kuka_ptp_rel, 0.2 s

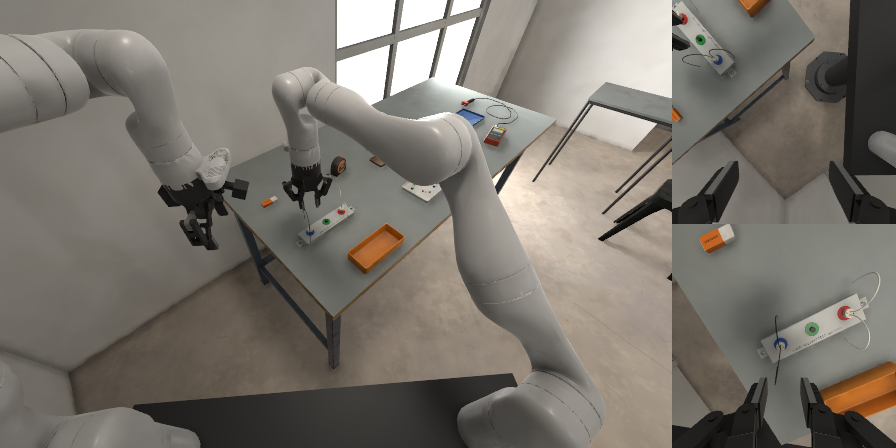R joints 29 52 -14 41 11 88 -27, 592 29 167, 0 0 -100, 20 -98 0, 34. L joints -6 8 -25 93 0 77 73, 408 213 279, 2 -6 -100, -100 3 -3, 85. Camera 22 -6 704, 66 -5 -75, -7 -100 0

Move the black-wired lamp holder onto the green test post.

R: PTP_REL {A1 0.60, A2 1.99, A3 0.62, A4 0.33, A5 0.02, A6 -2.49, A7 -1.66}
